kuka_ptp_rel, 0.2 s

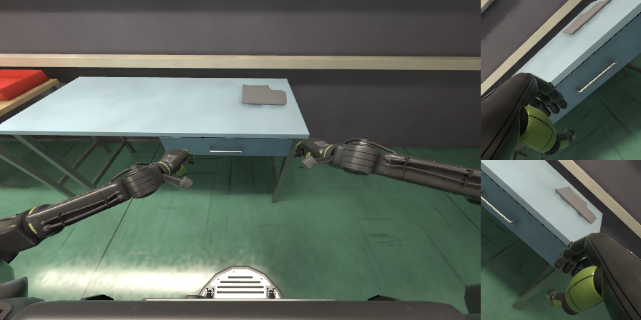R joints 87 68 -100 127 35 -51 70, 481 -216 941, 22 9 -97, 96 19 23, 33, tips 15 23 124, 21 71 125, 4 71 125, -13 71 121, -28 73 109. L joints 41 61 -60 128 13 -57 64, 481 198 900, 35 -6 -93, -92 18 -36, 32, tips 15 -23 124, 21 -70 125, 4 -70 125, -12 -71 121, -28 -72 109. Torso joints 411. Base. Head 0 49. Camera 100 0 1378, 66 0 -75, 0 -100 0

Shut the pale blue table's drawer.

R: PTP_REL {A1 0.00, A2 -0.03, A3 0.00, A4 -0.06, A5 0.02, A6 0.02, A7 -0.02}
R: GRIP(33.2)
L: PTP_REL {A1 -0.19, A2 1.60, A3 0.27, A4 0.98, A5 1.04, A6 0.84, A7 -0.23}
